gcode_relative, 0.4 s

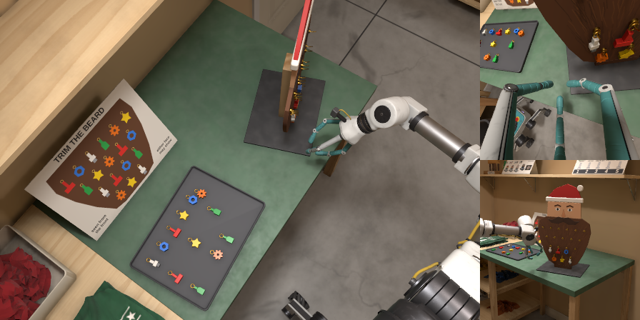R 505 -428 105, 40 45 -80, 6 -88 -47, 33, tips 0 -23 199, 20 11 199, -20 11 200. Base. Camera 195 87 1415, 31 -23 -93, -66 -75 -3

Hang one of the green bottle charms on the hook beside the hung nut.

G91 G1 X-29.3 Y90.8 Z-11.8 A-1.4 B6.2 C-0.2 S33.8
